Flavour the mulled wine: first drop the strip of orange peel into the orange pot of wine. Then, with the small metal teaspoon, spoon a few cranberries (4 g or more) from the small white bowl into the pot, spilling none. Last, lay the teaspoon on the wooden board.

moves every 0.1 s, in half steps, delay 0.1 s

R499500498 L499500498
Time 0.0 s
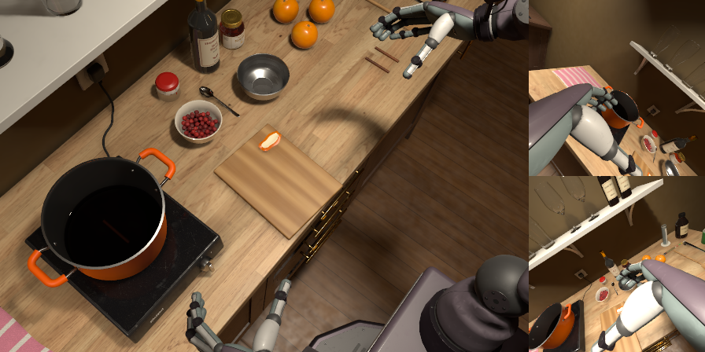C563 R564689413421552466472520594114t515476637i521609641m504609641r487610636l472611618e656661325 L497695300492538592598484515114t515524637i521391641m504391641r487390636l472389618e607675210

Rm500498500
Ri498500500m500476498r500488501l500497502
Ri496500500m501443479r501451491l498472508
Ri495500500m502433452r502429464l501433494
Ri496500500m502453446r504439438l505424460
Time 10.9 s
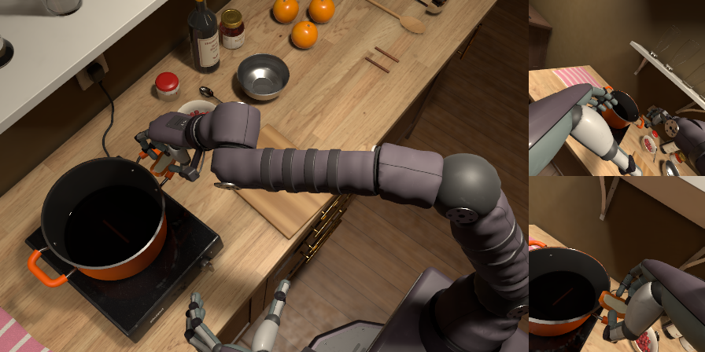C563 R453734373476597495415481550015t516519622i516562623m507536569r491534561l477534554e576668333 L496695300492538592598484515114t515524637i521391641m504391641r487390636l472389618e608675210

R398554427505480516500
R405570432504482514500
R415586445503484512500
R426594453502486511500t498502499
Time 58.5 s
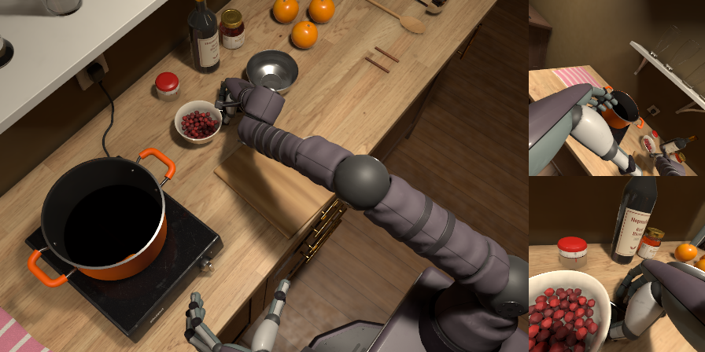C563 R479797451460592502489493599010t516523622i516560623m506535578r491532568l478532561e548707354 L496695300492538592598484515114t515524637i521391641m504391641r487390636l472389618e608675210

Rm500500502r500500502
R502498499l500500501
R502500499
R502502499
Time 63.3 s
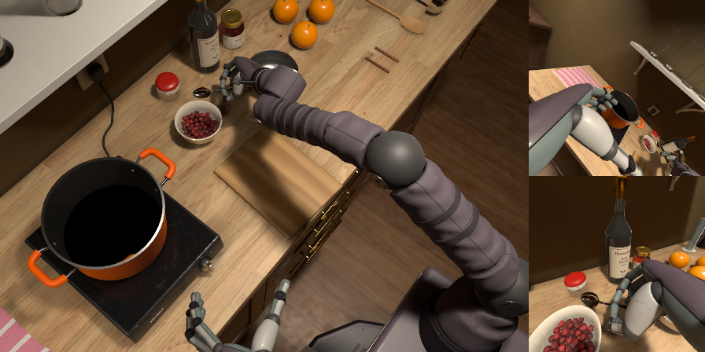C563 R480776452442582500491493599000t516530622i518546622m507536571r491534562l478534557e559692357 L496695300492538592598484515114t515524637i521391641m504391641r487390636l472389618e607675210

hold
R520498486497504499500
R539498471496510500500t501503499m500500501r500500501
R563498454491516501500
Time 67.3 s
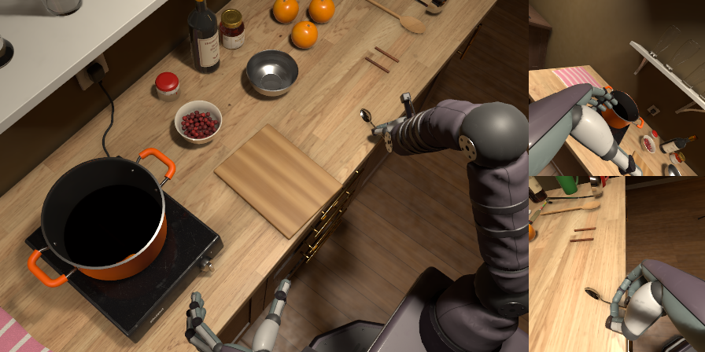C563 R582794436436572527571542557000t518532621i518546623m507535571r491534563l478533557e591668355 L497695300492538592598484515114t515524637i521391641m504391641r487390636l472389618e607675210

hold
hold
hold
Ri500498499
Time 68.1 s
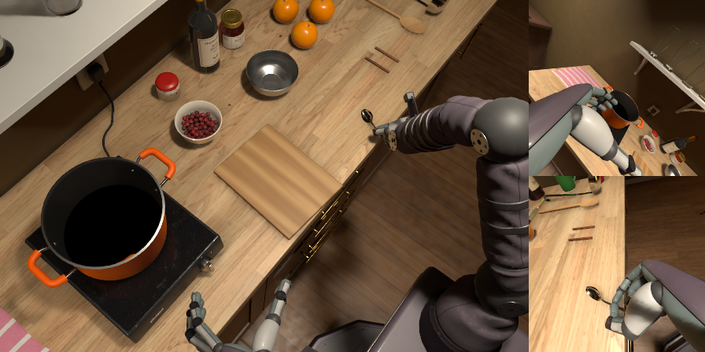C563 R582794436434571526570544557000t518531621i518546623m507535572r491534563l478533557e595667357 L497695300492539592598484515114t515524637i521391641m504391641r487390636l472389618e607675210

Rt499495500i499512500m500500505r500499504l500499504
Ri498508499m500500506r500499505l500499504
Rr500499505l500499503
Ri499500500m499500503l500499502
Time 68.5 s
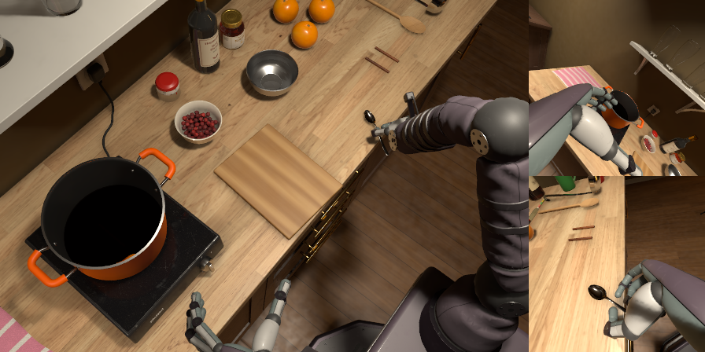C563 R582794436434571526570544557008t517524622i517559623m507535577r491533567l478532560e595667357 L497695300492539592598484515114t515524637i521391641m504391641r487390636l472389618e607675210

hold
Rr500500501l500500501
Rm500500501
hold
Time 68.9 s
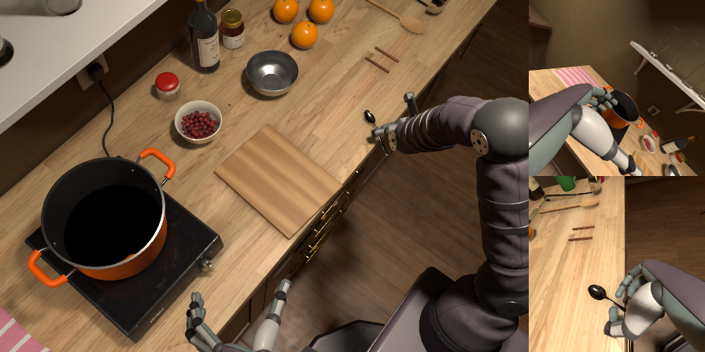C563 R582794436434571526570544557007t516525622i516559623m506535579r491532570l478532562e595667357 L497695300492539592598484515114t515524637i521391641m504391641r487390636l472389618e607675210

hold
R500490500
R502476499
R504464500495498496500
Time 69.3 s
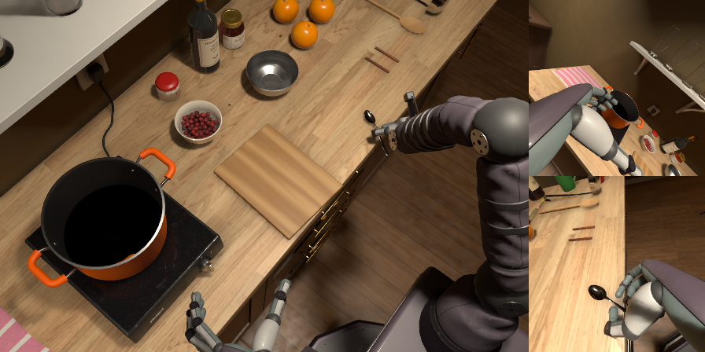C563 R582792436434571526570544557007t516525621i516559623m507535580r491532570l478532562e596667356 L497695301492539592598484515114t515524637i521391641m504391641r487390636l472389618e607675210

R510464497489492488500
R516466495483488482500
R526468492480486477500
R532468491480486477500
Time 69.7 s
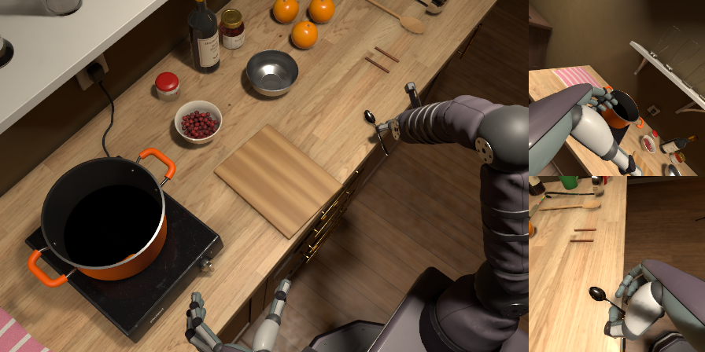C563 R584788435438577518570543557007t516525622i516559623m507535580r491532570l478532562e595665351 L497695300492538592598484515114t515524637i521391641m504391641r487390636l472389618e607675210

R535470489481488479500
R529476490485490486500
hold
hold
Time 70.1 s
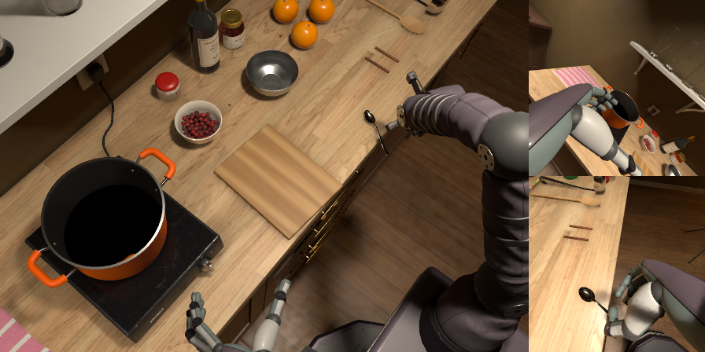C563 R590784433446584506571541557007t516525622i516559623m507535580r491532570l478532562e595663348 L497695300492538592598484515114t515524637i521391641m504391641r487390636l472389618e607675210

R503498498
hold
hold
Rt500499502i500502502m500500501
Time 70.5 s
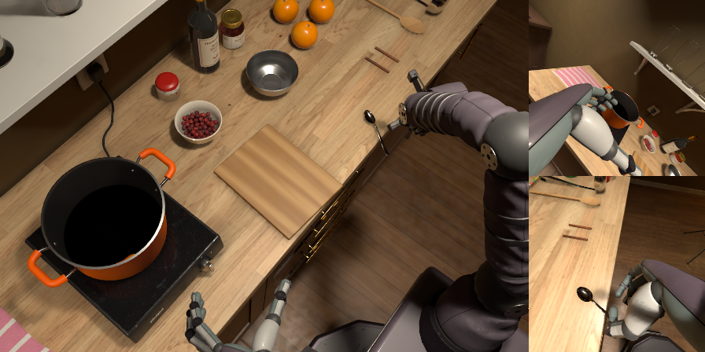C563 R591783433447584505571541557007t516525622i516559623m507535580r491532570l478532562e596663347 L497695300492539592598484515114t515524637i521391641m504391641r487390636l472389618e607675210

Rt500492510i499509506m499503510
Rt500474518i500528516m498518541
Rt502460515i505542515m497551556
R499498498t500460505i504536509m499561546
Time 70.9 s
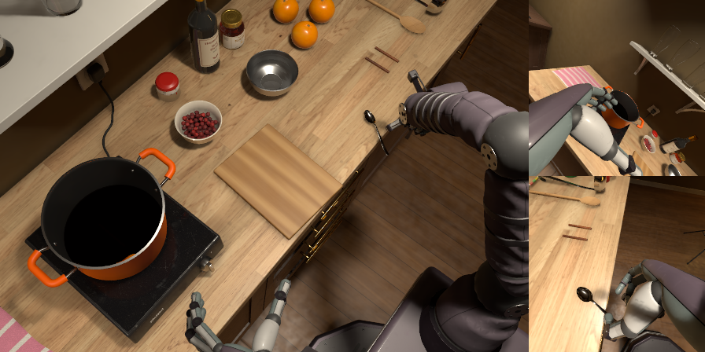C563 R591783433447584505571541557036t517509636i515578636m505541607r491532570l478532562e596663347 L497695300492539592598484515114t515524637i521391641m504391641r487390636l472389618e607675210

Rt498475498i507518501m501550520
Ri505509500m503528503
Rm502516501
hold
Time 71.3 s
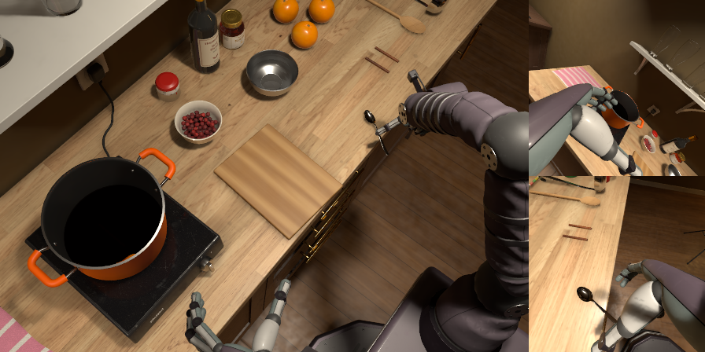C563 R591783433447584505571541557114t515476637i523608640m506603640r491532570l478532562e596663347 L497695300492539592598484515114t515524637i521391641m504391641r487390636l472389618e607675210

hold
hold
hold
hold
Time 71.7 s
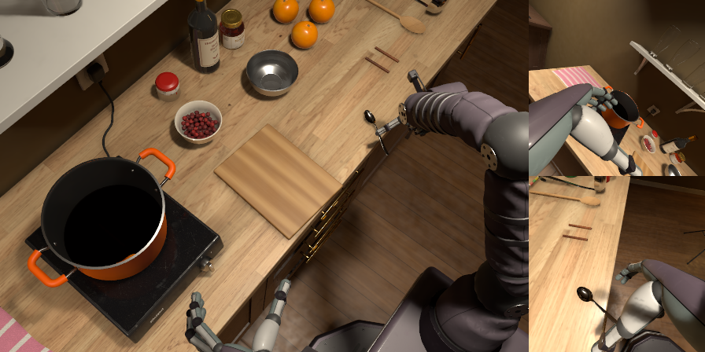C563 R591783433447584505571541557114t515476637i524610641m506610641r491532570l478532562e596663347 L497695300492539592598484515114t515524637i521391641m504391641r487390636l472389618e607675210

hold
hold
hold
hold
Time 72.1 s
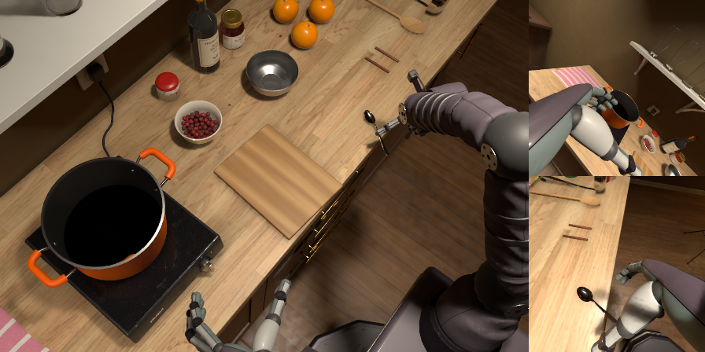C563 R591783433447584505571541557114t515476637i524610641m506610641r491532570l478532562e596663347 L497695300492539592598484515114t515524637i521391641m504391641r487390636l472389618e607675210

hold
hold
hold
hold
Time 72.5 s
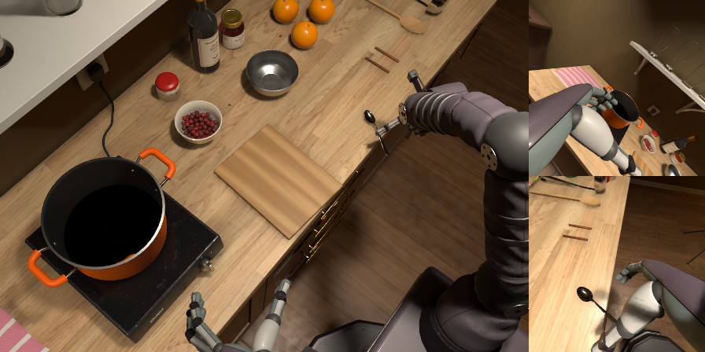C563 R591783433447584505571541557114t515476637i524610641m506610641r491532570l478532562e596663347 L497695300492539592598484515114t515524637i521391641m504391641r487390636l472389618e607675210

hold
hold
hold
hold
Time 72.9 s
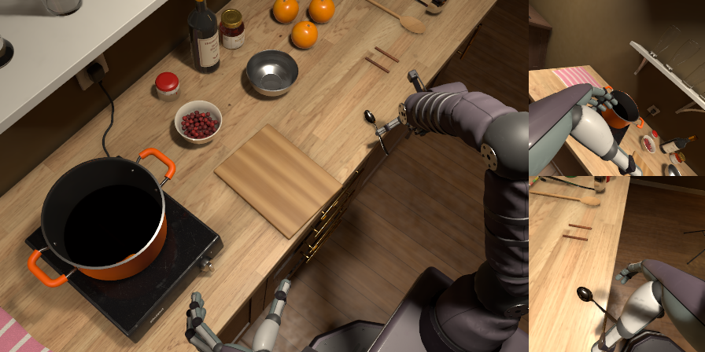C563 R591783433447584505571541557114t515476637i524610641m506610641r491532570l478532562e596663347 L497695300492539592598484515114t515524637i521391641m504391641r487390636l472389618e607675210

hold
hold
hold
hold
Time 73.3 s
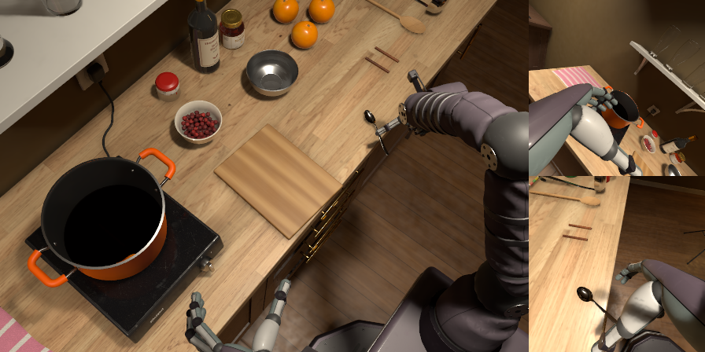C563 R591783433447584505571541557114t515476637i524610641m506610641r491532570l478532562e596663347 L497695300492539592598484515114t515524637i521391641m504391641r487390636l472389618e607675210

hold
hold
hold
hold
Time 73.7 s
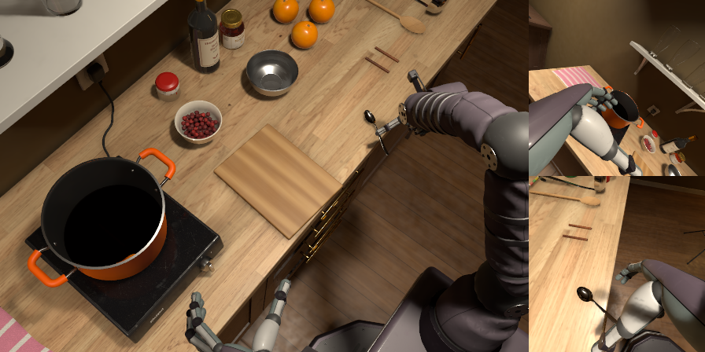C563 R591783433447584505571541557114t515476637i524610641m506610641r491532570l478532562e596663347 L497695300492539592598484515114t515524637i521391641m504391641r487390636l472389618e607675210

hold
hold
hold
hold
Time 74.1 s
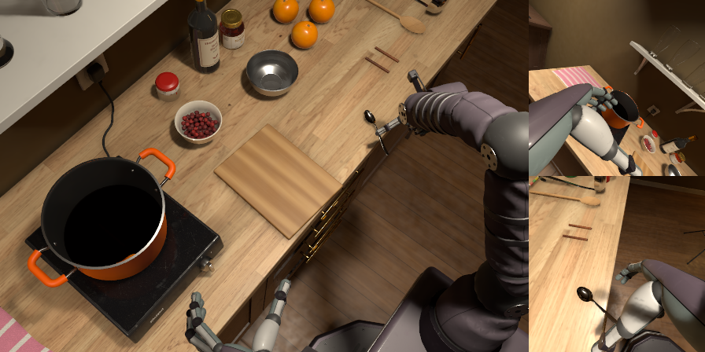C563 R591783433447584505571541557114t515476637i524610641m506610641r491532570l478532562e596663347 L497695300492539592598484515114t515524637i521391641m504391641r487390636l472389618e607675210

hold
hold
hold
hold
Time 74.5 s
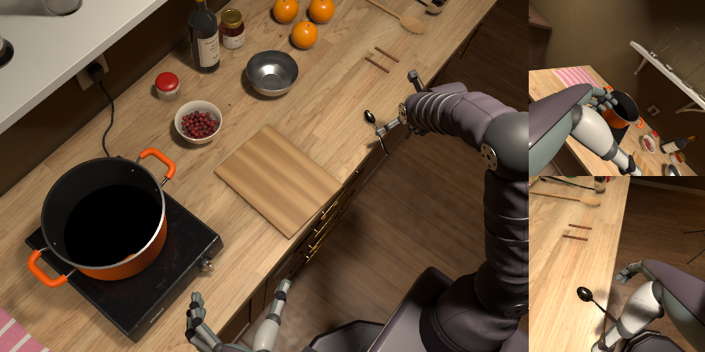C563 R591783433447584505571541557114t515476637i524610641m506610641r491532570l478532562e596663347 L497695300492539592598484515114t515524637i521391641m504391641r487390636l472389618e607675210

hold
hold
hold
hold
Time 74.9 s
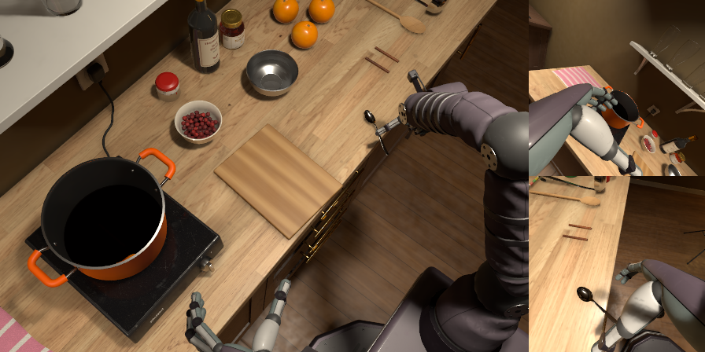C563 R591783433447584505571541557114t515476637i524610641m506610641r491532570l478532562e596663347 L497695300492539592598484515114t515524637i521391641m504391641r487390636l472389618e607675210

hold
hold
hold
hold
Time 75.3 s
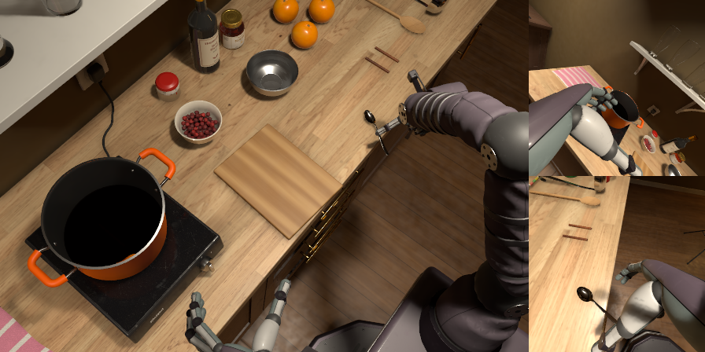C563 R591783433447584505571541557114t515476637i524610641m506610641r491532570l478532562e596663347 L497695300492539592598484515114t515524637i521391641m504391641r487390636l472389618e607675210

hold
hold
hold
hold
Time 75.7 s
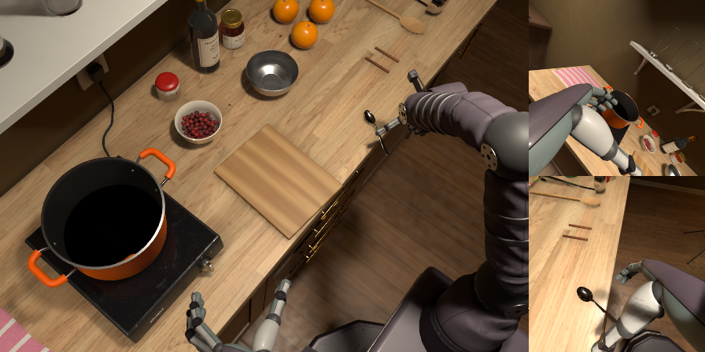C563 R591783433447584505571541557114t515476637i524610641m506610641r491532570l478532562e596663347 L497695300492539592598484515114t515524637i521391641m504391641r487390636l472389618e607675210

hold
hold
hold
hold
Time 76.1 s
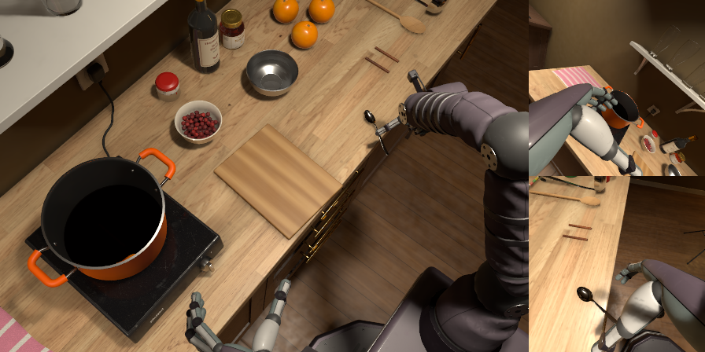C563 R591783433447584505571541557114t515476637i524610641m506610641r491532570l478532562e596663347 L497695300492539592598484515114t515524637i521391641m504391641r487390636l472389618e607675210

hold
hold
hold
hold
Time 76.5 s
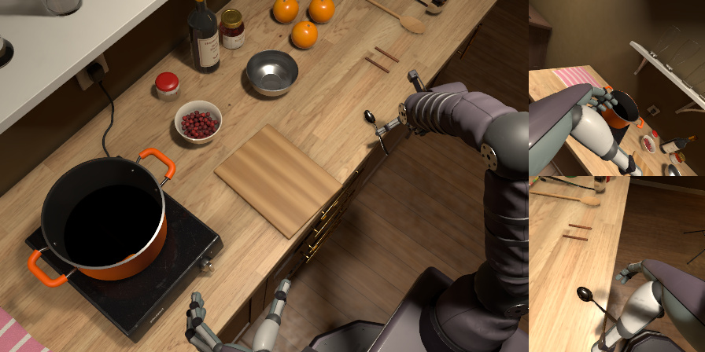C563 R591783433447584505571541557114t515476637i524610641m506610641r491532570l478532562e596663347 L497695300492539592598484515114t515524637i521391641m504391641r487390636l472389618e607675210

hold
hold
hold
hold
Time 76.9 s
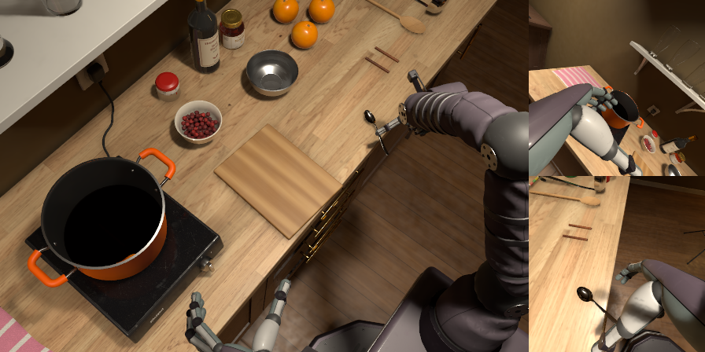C563 R591783433447584505571541557114t515476637i524610641m506610641r491532570l478532562e596663347 L497695300492539592598484515114t515524637i521391641m504391641r487390636l472389618e607675210

hold
hold
hold
hold
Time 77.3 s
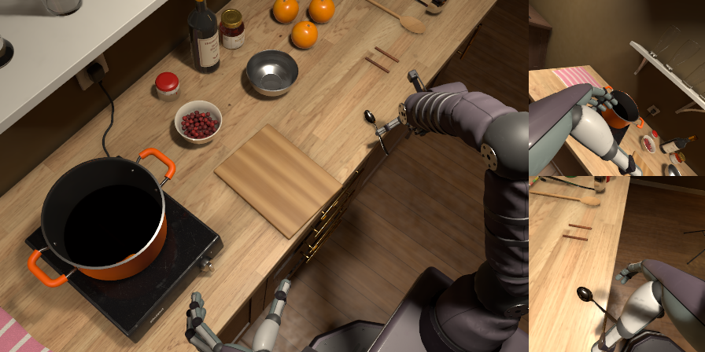C563 R591783433447584505571541557114t515476637i524610641m506610641r491532570l478532562e596663347 L497695300492539592598484515114t515524637i521391641m504391641r487390636l472389618e607675210

hold
hold
hold
hold
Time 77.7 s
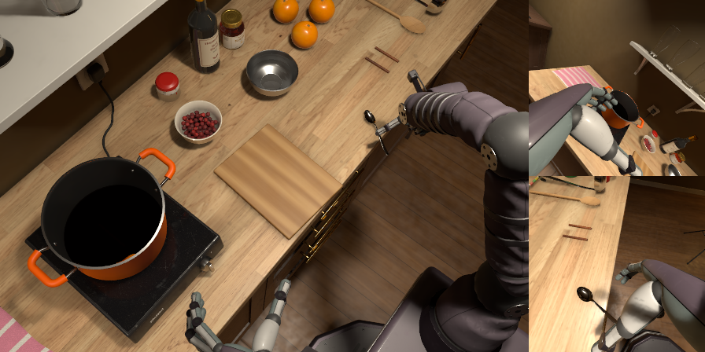C563 R591783433447584505571541557114t515476637i524610641m506610641r491532570l478532562e596663347 L497695300492539592598484515114t515524637i521391641m504391641r487390636l472389618e607675210

hold
hold
hold
hold
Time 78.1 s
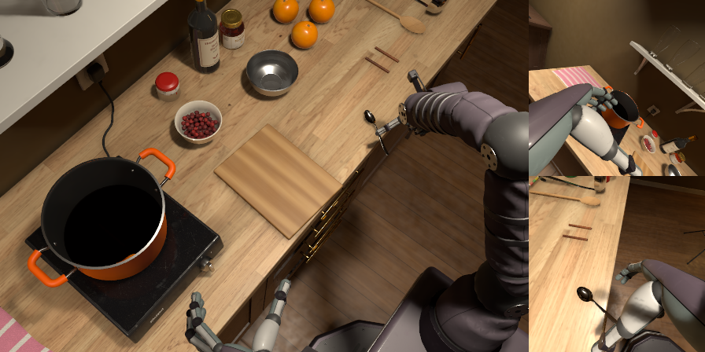C563 R591783433447584505571541557114t515476637i524610641m506610641r491532570l478532562e596663347 L497695300492539592598484515114t515524637i521391641m504391641r487390636l472389618e607675210

hold
hold
hold
hold
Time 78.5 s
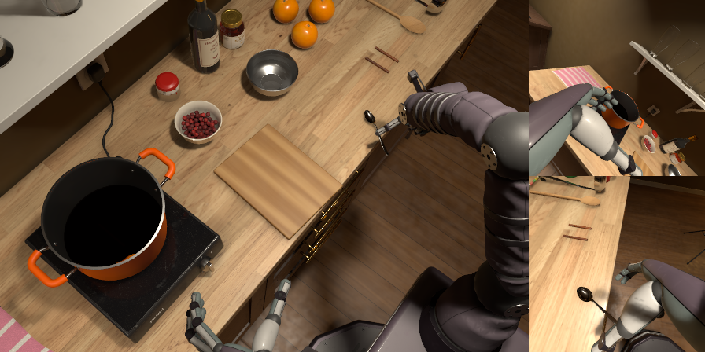C563 R591783433447584505571541557114t515476637i524610641m506610641r491532570l478532562e596663347 L497695300492539592598484515114t515524637i521391641m504391641r487390636l472389618e607675210

hold
hold
hold
hold
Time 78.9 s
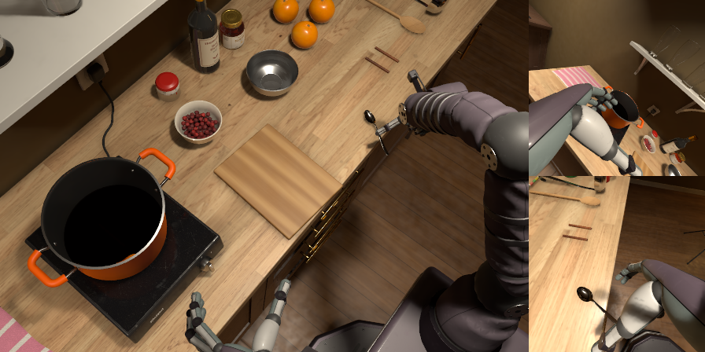C563 R591783433447584505571541557114t515476637i524610641m506610641r491532570l478532562e596663347 L497695300492539592598484515114t515524637i521391641m504391641r487390636l472389618e607675210

hold
hold
hold
hold
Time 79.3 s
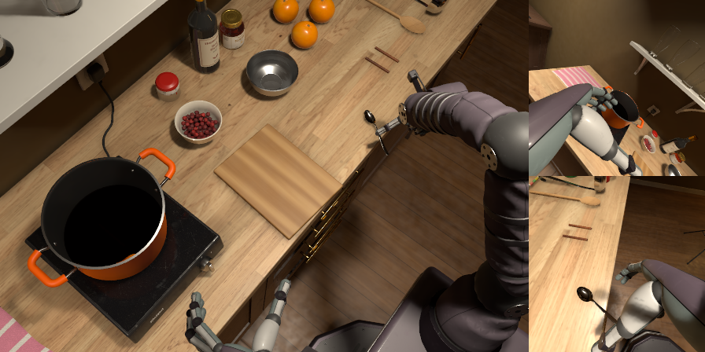C563 R591783433447584505571541557114t515476637i524610641m506610641r491532570l478532562e596663347 L497695300492539592598484515114t515524637i521391641m504391641r487390636l472389618e607675210

hold
R505504497495498507500t500511502i500493500m500493500
R510510494488498516500t500518502i500488500m500488500
R518516492483496526500t500517502i500488500m500489500
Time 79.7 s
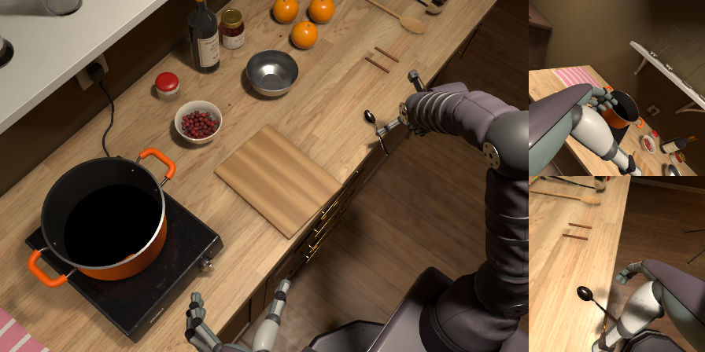C563 R591784432445584504570543557109t515482639i524606641m506606641r491532570l478532562e597663348 L496695300492538592598484515114t515524637i521391641m504391641r487390636l472389618e607675210

R521518492480496530500t500513500i500489500m500489500
R521516492480496533500t500512500i500488500m500488500
R519512493481496532500t500511500i500488500m500488500e587516547
R518512494481496532500t500510500i500488500m500488500
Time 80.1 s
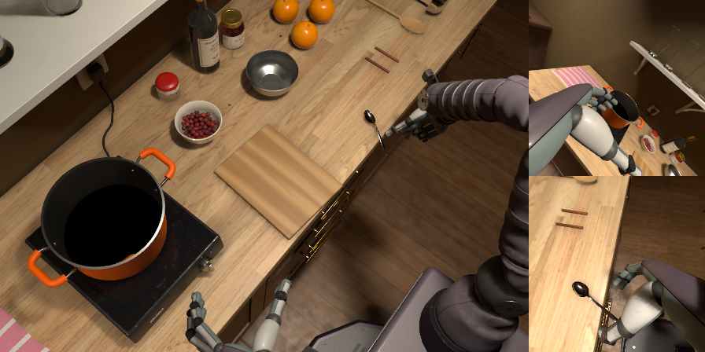C563 R593787430432573493560560552075t515501640i524590641m506590641r491532570l478532562e616663356 L497695300492538592598484515114t515524637i521391641m504391641r487390636l472389618e607675210

R516516495481494532500t500509500i500488500m500488500
R511520496480494533500t500507500i500488500m500488500
R511522496479494535500t500505500i500488500m500487500
R509524495479494535500t500503500i500488500m500487500
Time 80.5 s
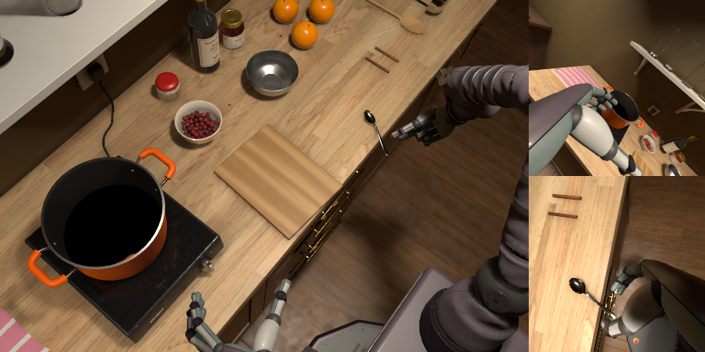C563 R595789429421559484546575546049t515511640i524575641m506575641r491532570l478532562e624667364 L497695300492538592598484515114t515524637i521391641m504391641r487390636l472389618e607675210

R507524496477494536500t500503500i500494500m500494500
R506526494477494536500t500505500i500495500m500495500
R505526493477496536500t500506500
R504528491478496538500t500498499i500496499m500496499
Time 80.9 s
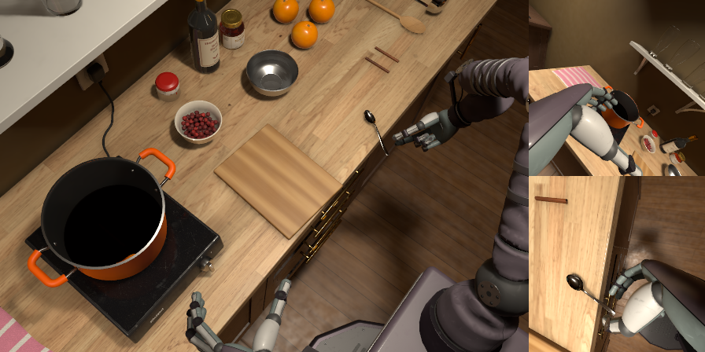C563 R595792428411539475528589537035t515516640i524566641m506566641r491532570l478532562e625675375 L497695301492539592598484515114t515524637i521391641m504391641r487390636l472389618e607675210

R501528490478496538500t500502499i499496499m500496498r500501497l500501497
R498528489479496535500t500501500i500499500m500499500r499500500l500500501
R497526490480496530500t500507500i499499500m500499500r500500499l500500499
R498520492485496522500t500506500i500499500m500499500r500501496l500501497
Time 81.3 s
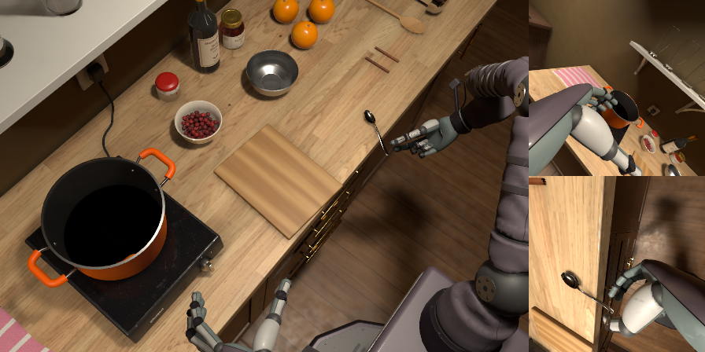C563 R595796427406516469508596526030t515518639i524562640m506562640r491533569l478532562e628686386 L497695301492539592598484515114t515524637i521391641m504391641r487390636l472389618e607675210

R499512494492498514500t500501500i500502500m500501500r501500501l500500501
hold
Rr500499504
hold
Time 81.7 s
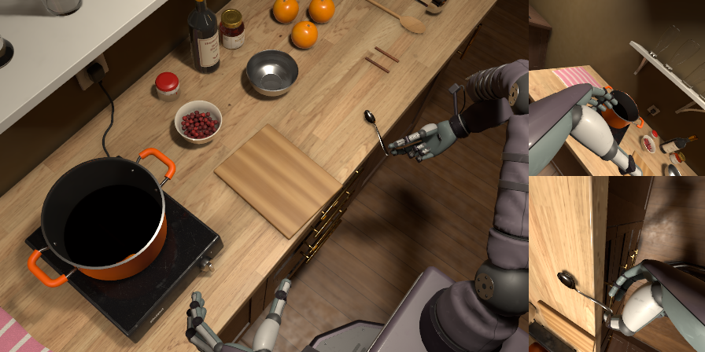C563 R595797426406507467500598521028t515520639i524564640m506563640r492532570l478532562e629693391 L497695301492539592598484515114t515524637i521391641m504391641r487390636l472389618e607675210

R499498498
hold
hold
hold
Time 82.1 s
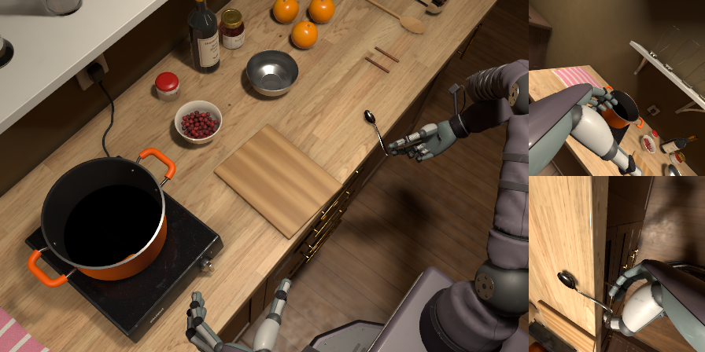C563 R595797426406507467500598521029t515520639i524564640m506563640r491532570l478532563e629693391 L497695301492539592598484515114t515524637i521391641m504391641r487390636l472389618e607675210

R496498498
hold
hold
hold
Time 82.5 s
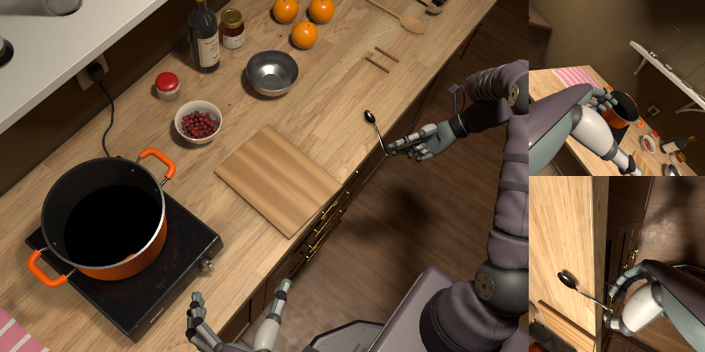C563 R595797426406507467500598521029t515520639i524564640m506563640r491532570l478532563e629693391 L497695301492539592598484515114t515524637i521391641m504391641r487390636l472389618e607675210

R491498496501500497500t500505500i500496500m500496500
R484496493501500495500m500495500
R477496492503500494500t500505500i500496500
R476496491502500492500t500501500i500499500m500499500
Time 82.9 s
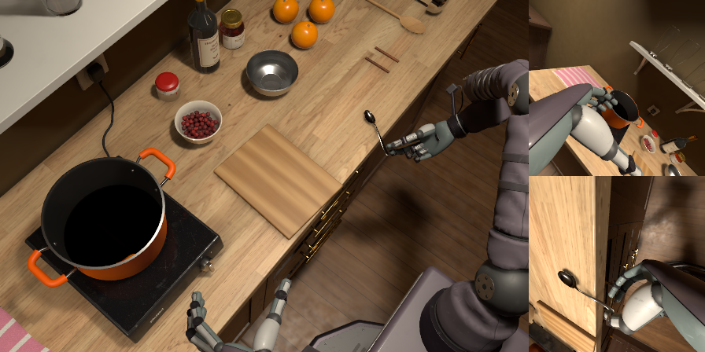C563 R593797425406508467501598521021t515524639i524561640m506559640r491532570l478532563e628692390 L497695301492539592598484515114t515524637i521391641m504391641r487390636l472389618e607675210

R476496491502500492500t500505499i500498499m500498499r500501497l500500497
R477496492502500492500t500501500i500499500m500499500r500500499l500500499
Rt500504499i500498499m500497499r500500498l500500498
Rt500498501i500502501m500501501r500499502l500500502
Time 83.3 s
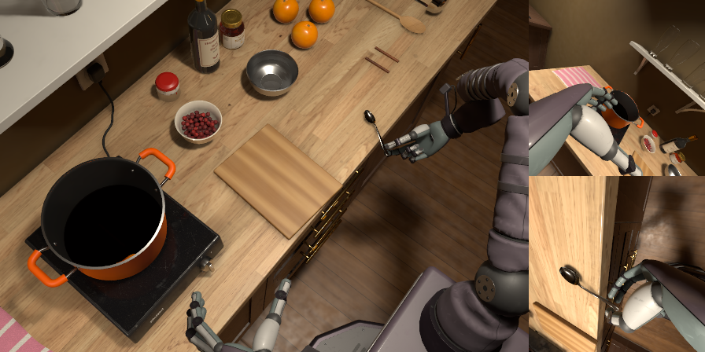C563 R589797424406513468506597523016t515527639i524559640m506558640r491533569l478532561e626689388 L497695301492539592598484515114t515524637i521391641m504391641r487390636l472389618e607675210

Ri500500501
R499498498i500500501
hold
hold
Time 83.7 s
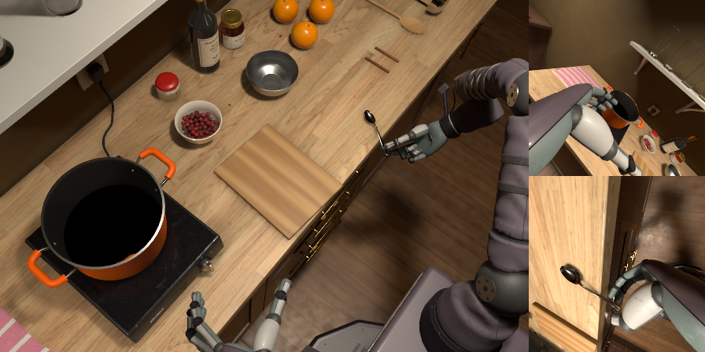C563 R589797424406514468506597523018t515525640i524559641m506558641r491532570l478532563e626688388 L497695301492539592598484515114t515524637i521391641m504391641r487390636l472389618e607675210

Rt500506500i500495500m500495500
hold
Rt500506500i500494500m500495500
Rt500505500i500494500m500495500
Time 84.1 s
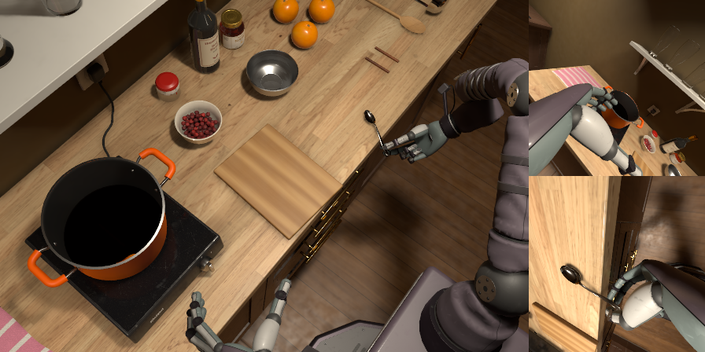C563 R589797424406514468506597523009t515530640i524555641m506554641r491532570l478532563e626688388 L497695301492539592598484515114t515524637i521391641m504391641r487390636l472389618e607675210

Rt500505500i500494500m500495500
Rt500505500i500494500m500495500
Rt500502500i500497500m500498500
Rt501511496i498494497m500495497r500501498l500500498
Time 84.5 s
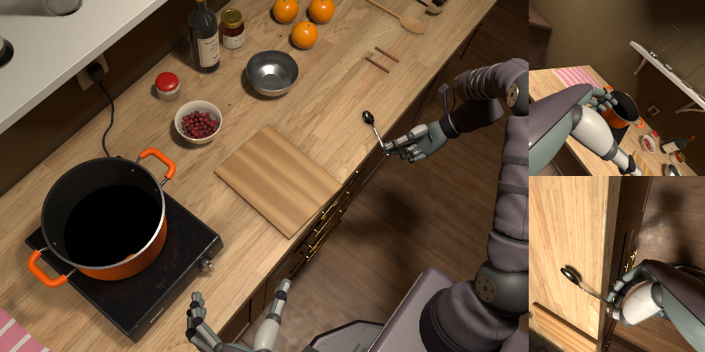C563 R589797424406514468506597523000t515534640i524549642m506549641r491532570l478532563e626688388 L497695301492539592598484515114t515524637i521391641m504391641r487390636l472389618e607675210

Rt502524490i497489493m499490493r500500496l500500497
Rt504532485i495484491m499486491r500500496
Rr500500496l500500497
Ri496483492m499485492r500501496l500501497
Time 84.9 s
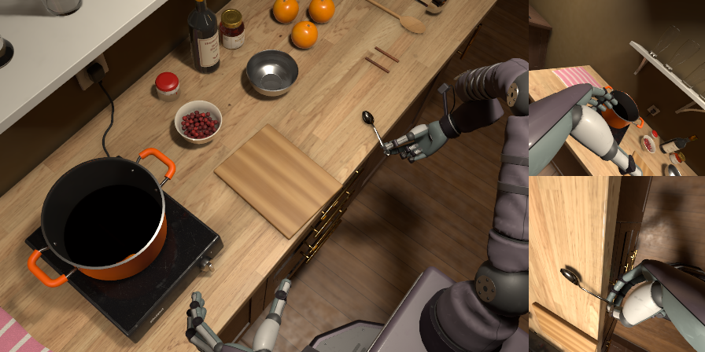C563 R589797424406514468506597523000t515538639i523548640m507548640r491532566l478532560e626688388 L497695301492539592598484515114t515524637i521391641m504391641r487390636l472389618e607675210

Rl500501497
Rr500501497l500501497
Rt502530486i493486492r500501497l500501497
hold
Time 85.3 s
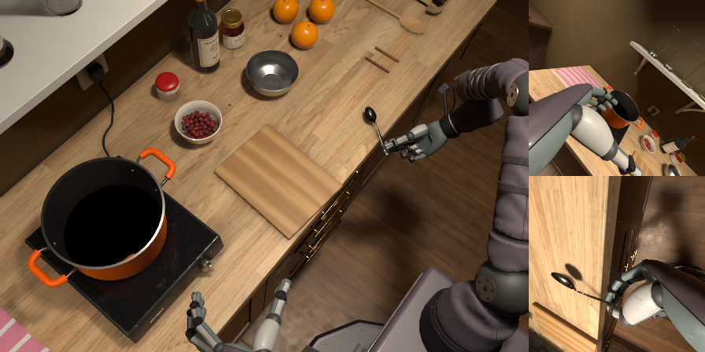C563 R589797424406514468506597523000t517537639i527546640m510548640r491533562l478533556e626688388 L497695301492539592598484515114t515524637i521391641m504391641r487390636l472389618e607675210

R499494498502500499500i493487493m495484491r500501497l500501497
R499476498509502495500
R499450498514502492500
R488416495511504487500i496484492r500502498l499501499
